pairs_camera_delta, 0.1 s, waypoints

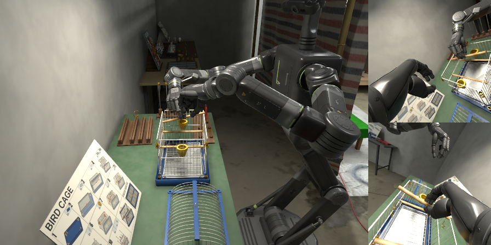R -6 -28 1182, 21 98 4, -10 7 -99, 5, tips 16 36 124, 24 56 125, 7 57 126, -10 43 56, -22 42 51. L 19 -39 927, -25 75 61, 73 56 -39, 15, tips 15 -32 124, 24 -62 125, 6 -62 125, -10 -40 66, -21 -40 59. Base. Camera 752, -2 -90 -44

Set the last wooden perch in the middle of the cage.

R: position x=-4 y=+28 z=+15 rotation rx=+0.0 ry=+0.3 rz=-1.7 grip=-5 thumb thumb_x=+2 thumb_y=+11 thumb_z=-4 index index_x=-1 index_y=-5 index_z=-2 middle middle_x=+0 middle_y=-4 middle_z=-2 ring ring_x=+0 ring_y=+0 ring_z=+0 little little_x=+0 little_y=+0 little_z=+0 | L: position x=+0 y=+0 z=+0 rotation rx=-0.1 ry=+0.5 rz=+0.1 thumb thumb_x=+0 thumb_y=+0 thumb_z=+0 index index_x=+0 index_y=+0 index_z=+0 middle middle_x=+0 middle_y=+0 middle_z=+0 ring ring_x=+0 ring_y=+0 ring_z=+0 little little_x=+0 little_y=+0 little_z=+0 | base forward=+0 left=+0 turn_left=+0.0
